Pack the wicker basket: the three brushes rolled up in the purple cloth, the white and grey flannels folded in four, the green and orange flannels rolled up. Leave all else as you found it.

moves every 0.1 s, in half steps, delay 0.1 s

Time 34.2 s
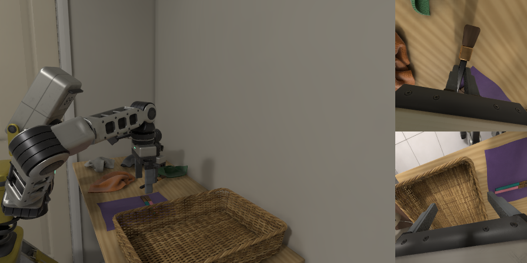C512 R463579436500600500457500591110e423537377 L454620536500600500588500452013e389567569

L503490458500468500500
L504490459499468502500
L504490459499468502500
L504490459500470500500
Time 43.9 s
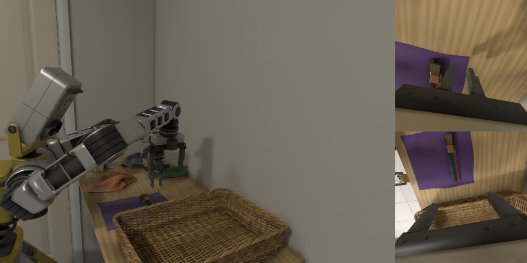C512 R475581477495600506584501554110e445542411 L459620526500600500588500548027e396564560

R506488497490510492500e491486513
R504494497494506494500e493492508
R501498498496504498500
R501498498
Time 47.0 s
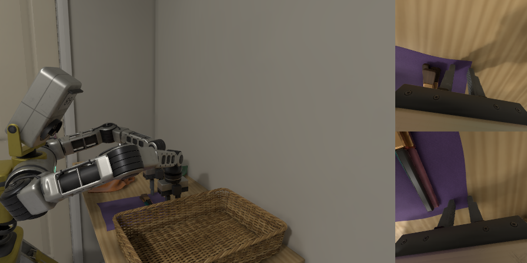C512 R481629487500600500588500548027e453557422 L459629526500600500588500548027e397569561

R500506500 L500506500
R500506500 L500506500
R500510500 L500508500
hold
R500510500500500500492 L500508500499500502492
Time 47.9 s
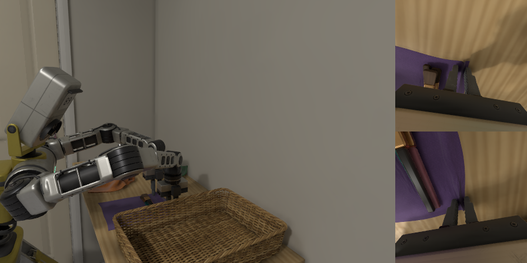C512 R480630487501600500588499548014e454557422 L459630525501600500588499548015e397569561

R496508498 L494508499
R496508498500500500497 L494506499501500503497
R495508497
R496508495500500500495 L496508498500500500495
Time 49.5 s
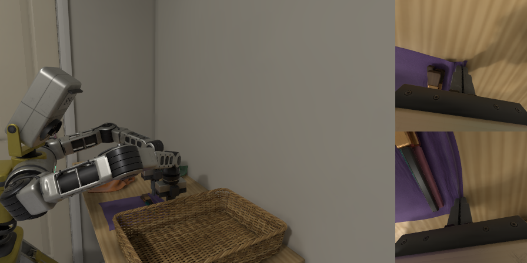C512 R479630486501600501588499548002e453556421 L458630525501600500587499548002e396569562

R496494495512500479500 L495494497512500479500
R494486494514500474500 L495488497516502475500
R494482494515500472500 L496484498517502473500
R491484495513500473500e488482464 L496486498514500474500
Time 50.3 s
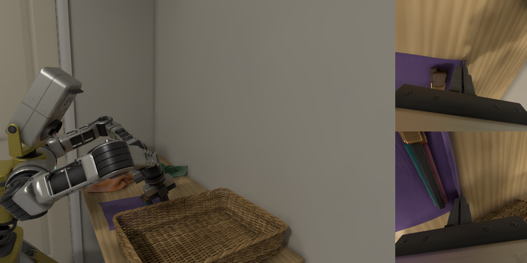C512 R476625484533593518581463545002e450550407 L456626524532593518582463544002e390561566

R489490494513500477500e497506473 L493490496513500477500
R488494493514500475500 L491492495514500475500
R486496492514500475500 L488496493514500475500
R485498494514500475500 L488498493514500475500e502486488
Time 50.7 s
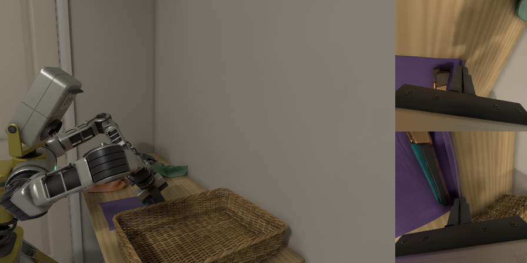C512 R474623483549583527573445540002e449551401 L454623523549583527573445540002e389557566

R486498492514500475500 L489496496514500475500e504484484
R484498491513500477500 L488496493513500477500
R486498492512500479500 L489498494512500479500
R491500495508500486500 L494500499508498486500
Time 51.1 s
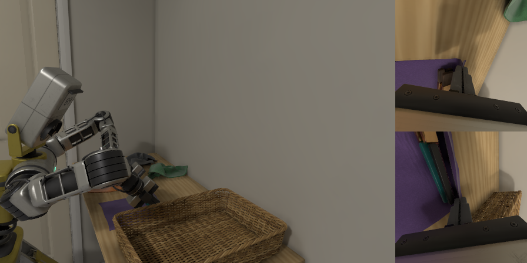C512 R470622481562570535561429534002e449553398 L451623521563570534562429533002e390555563

hold
L500500500500500500500
hold
hold
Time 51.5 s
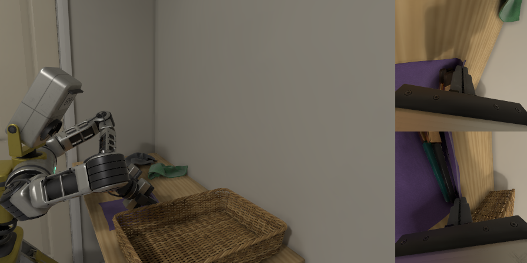C512 R469622481566565537557424531002e450555398 L450623521567565536557424531002e391555561

hold
hold
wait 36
R492498498495502504500 L490498497497500505500
R484496496492502510510 L483494493494500511510
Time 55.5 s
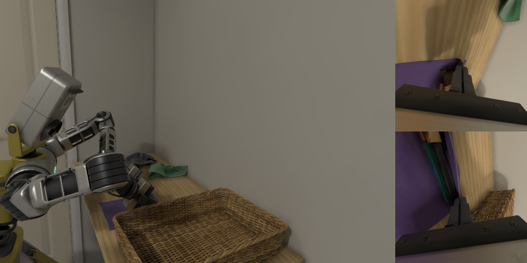C512 R469622481566565537557424531002e450555398 L450623521567565536557424531002e391555561

R487494495496500507509 L488494493495500509509
R495496497 L496496498
L500496500
R498498499499500502500 L498498499
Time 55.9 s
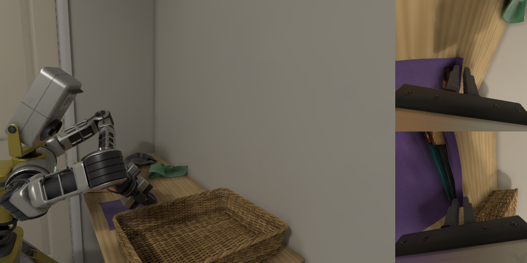C512 R467622480564569535560428533011e449553398 L448622520563570534561428533011e389554562

R491498495496500507500 L491500495497500505500
R484500491493500512500e491484500 L482500490493500512500
R480502491492500514500 L480500491492500514500
R480502491492500514500 L480502491492500514500
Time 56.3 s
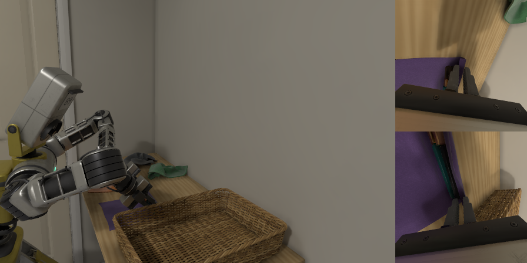C512 R465621479560573533564432535011e448551397 L446621519560573533564432535011e389554563

R482506490491500516500 L481506489491500516500
R484510491490500518500 L481510489490500518500
R483512493490500518500 L481514489489500519500
R485512494491500516500 L482512490490500518500
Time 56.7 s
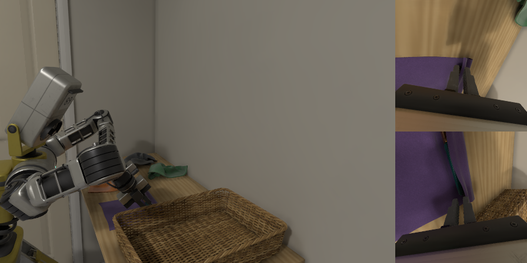C512 R461623477551582527571442539011e447550397 L442622517551582528572442539011e388554564

R491508495494500511500 L489506494494500511500
hold
hold
R500500500
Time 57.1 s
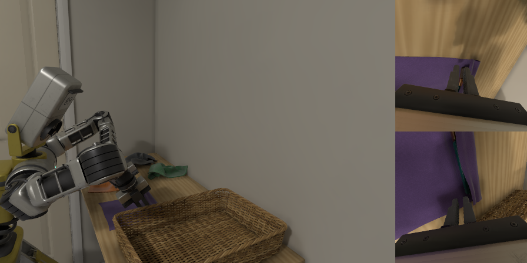C512 R459624476544586524576450542011e447550397 L439624515544587524576450542011e387555565

R498500499499500502516 L496500500499500502516
R486496492495500509500 L482498492495500509500
R473492483490500518500 L468494483491500516500
R466490479488500521500 L463492480490500522500
R466490479490500522500e489490491 L461492479490500522500e495494502
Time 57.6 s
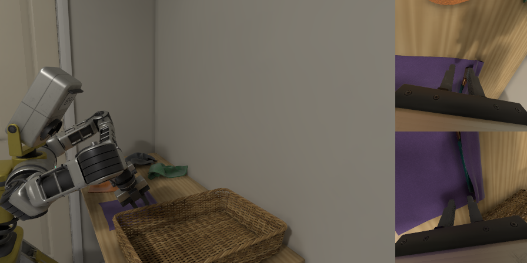C512 R456623474538590521579457543027e446549396 L436623513538590521579457543027e387555566

R466492479489500524500 L461492479488500521500e495494502
R463494480487500523500 L460492478487500523500
R453502474486500525500 L451502473486500525500
R441512465486500526500 L439514466486500526500
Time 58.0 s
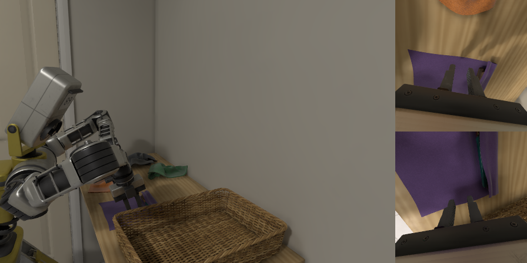C512 R448622469522597513585474546027e444547394 L427622509523597512585474546027e386555567

R436518463485500528500 L433518461485500528500
R440520464486500526500 L436518463486500526500
R458522477490500518500 L456522476490500518500
R477522487 L479524488
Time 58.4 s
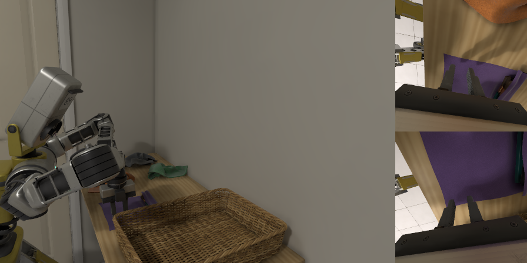C512 R435625462503600502588497548027e445550393 L413625501503600502588497548027e388559567

R493518496e502498505 L493518496e503502495
R498512499 L498512499
R500506500
hold
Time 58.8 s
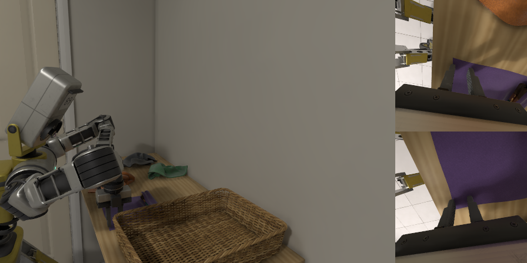C512 R432629460500600500588500548027e446550393 L410629499500600500588500548027e389560567

hold
L500500500
hold
R500502500 L500502500
R500504500
R500506500 L500502500
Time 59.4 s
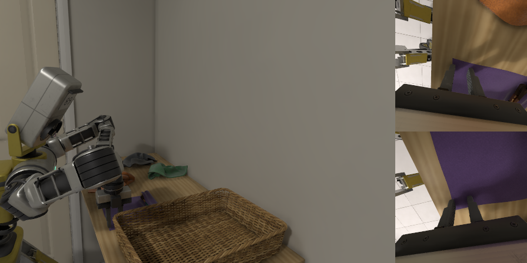C512 R432629460500600500588500548027e446550393 L410629499500600500588500548027e389560567

R500506500 L500502500
R500504500 L500504500
R500506500
hold
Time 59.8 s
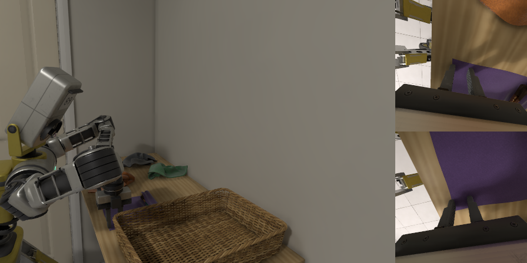C512 R432630460500600500588500548027e446551394 L411630499500600500588500548027e389561567

R500506500500502500492 L500502500500500500492
R502506501 L502504501
R504506502500500500496 L504504502500500500496
R505506503 L505502503
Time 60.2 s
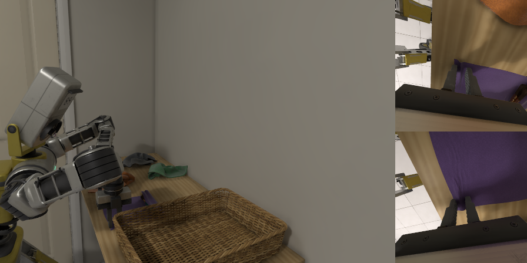C512 R432630460500600500588500547016e446551394 L411630499500600500588500548016e389561567

R505506503500500500494 L507504504500500500494
R506506501 L507504504
R506504501500500500497 L505504503502500501497
R508506502 L505504503
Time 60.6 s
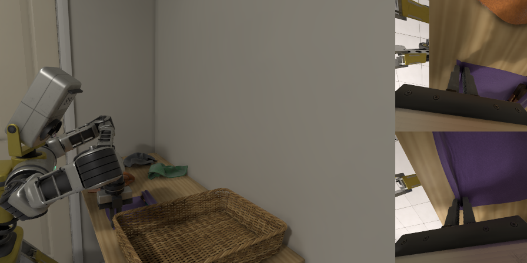C512 R433630461500600500588500548004e446551394 L412630500500600500588500548003e389561567

R505506503 L507504504500498500495
R505506503 L507504504
R508506502 L505504503500500500500
hold
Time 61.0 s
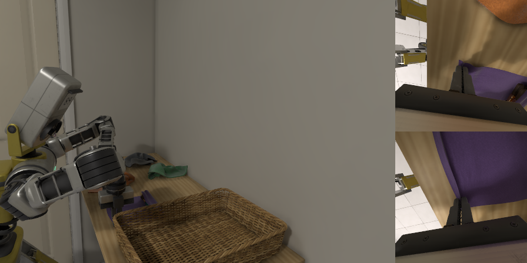C512 R434630461500600500588500547004e446551394 L413630500500600500588500548002e389561567

L504506502
hold
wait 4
R504488502 L504488505
R507470504500498500500 L509472505
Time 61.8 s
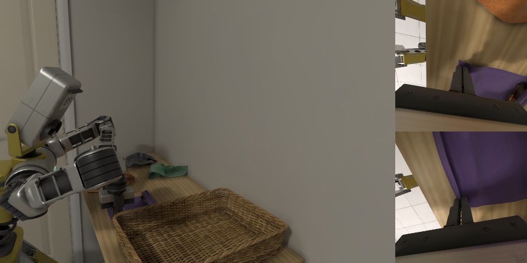C512 R434630462500600500588500547004e447551394 L413630500500600500588500548002e389561567

R509460505500498500495 L511460506
R511460504 L512458507
R519456511499500502500 L521456512499500502500
R528452515496500503500 L531454515498500504500
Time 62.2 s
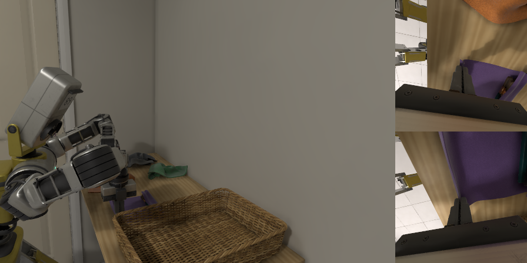C512 R436622462500600500588500548002e445549393 L415622502500600500588500548002e387559568

R533452518496500503500 L534452517497500505500
R534454517498500504500e496484516 L536452518
R534462517498500504500 L535462519498500504500
R534472517498500504500 L535472519
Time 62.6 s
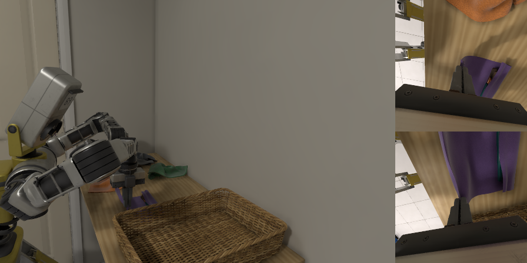C512 R443612466497600498588503548002e444547396 L422612505497600498588503548002e386557568

R535478519 L536478518498500504500e504494493
R535476519499500502500 L536478518
R535476519499500502500 L535476519499500502500
R535478519499500502500 L537478520499500502500
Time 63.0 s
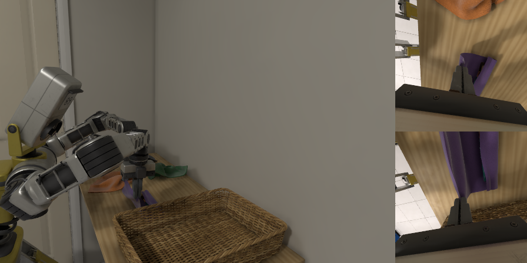C512 R451606470495600497587506548002e445545400 L430606509495600497588506548002e387556566

R538486519498500504500 L538486519499500502500
R539494519 L539494519501500503500
R539498519499500502500 L541496520498500504500
R539496519499500502500 L541498520
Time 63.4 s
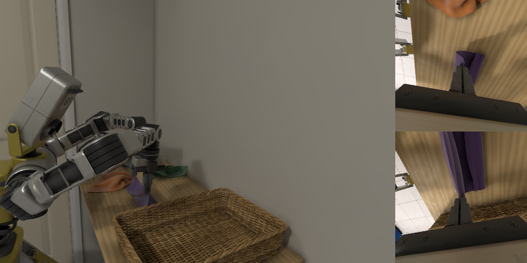C512 R459602474493600496587508548002e447546406 L438602514493600496588508548002e389556564

R540496522499500502500 L540496522499500502500
R540500522499500502500e506502540 L540500522e515502481
R543512521496500503500 L545512522499500502500e519508478
R545524522496500503500 L547524523498500504500e523518479
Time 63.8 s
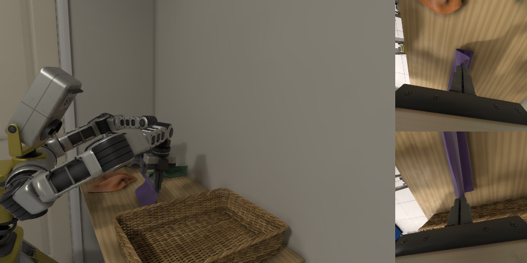C512 R467602479491599495587510548002e449547414 L447602518491599495587511548002e393558561

R546532525498500504500 L547532526497500505500e526524478
R547532523498500504500 L547532523498500504500e526524473
R539538519 L541538520e522524476
R532544516499500502500 L532544516499500502500
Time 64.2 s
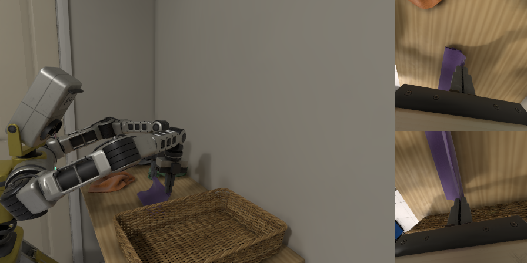C512 R477608484488599493587514548002e451552424 L457608524487599493587514547002e398562555

R528544515 L528544515
R526546514499500502500 L526546514
R521548512 L523548513
R516548509 L517548507500500500500
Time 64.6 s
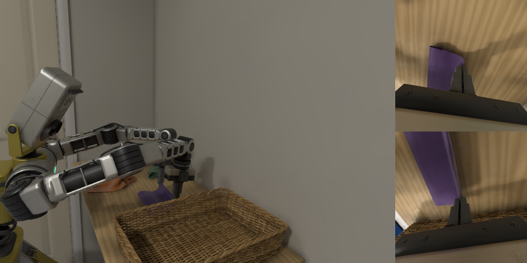C512 R484617488486599492587516548002e453559431 L464618527486599493587516547002e402569551

R509530505 L509530505
R502510501 L502510501
hold
hold
